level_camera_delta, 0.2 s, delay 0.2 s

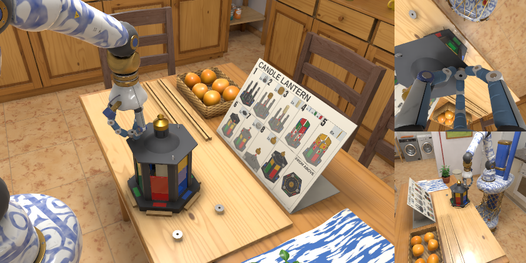R -155 546 701, 0 100 1, -67 0 74, 20, tips 0 -17 146, 16 9 146, -16 9 146. Base. Camera 763, 2 61 79, 100 -3 0

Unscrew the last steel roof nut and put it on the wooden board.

R503465499500503500485t500506497i492495495m508496496 B500500500
